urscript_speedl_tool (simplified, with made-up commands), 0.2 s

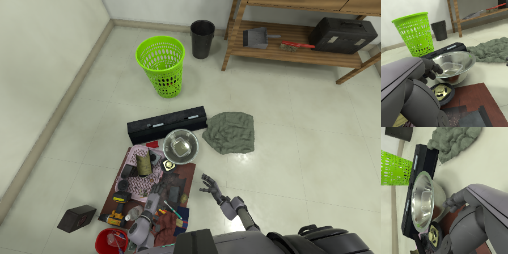R 81 927 -35, -94 -4 34, 24 63 74, 96, tips 15 -10 124, 26 103 125, 5 103 125, -16 103 122, -39 99 105. L -160 900 -108, 40 89 20, 0 22 -98, 96, tips 16 23 117, 27 -117 117, 5 -118 118, -17 -118 115, -42 -113 95. Base. Head -9 69. Camera 1104, 0 93 36, 100 0 0

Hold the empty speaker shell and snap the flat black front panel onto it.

halt
